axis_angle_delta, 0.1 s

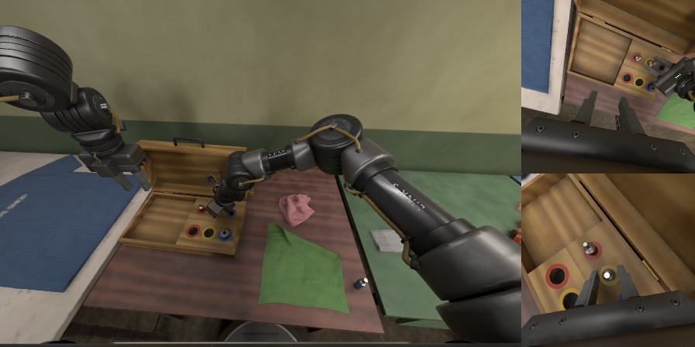R 510 173 67, 25 43 -87, 86 -50 0, 33. L 436 330 283, 0 0 -100, 0 -100 0, 40. Base. Head 0 45. Camera 132 0 633, 71 0 -71, 0 -100 0

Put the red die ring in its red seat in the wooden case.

right position: 0.1 -1.3 2.8; rotation: 1.00 0.05 0.00 0.5; gripper: 5.2
left position: 0.0 0.0 0.0
base: 0.0 0.0 0.0
head: 0.1 0.0
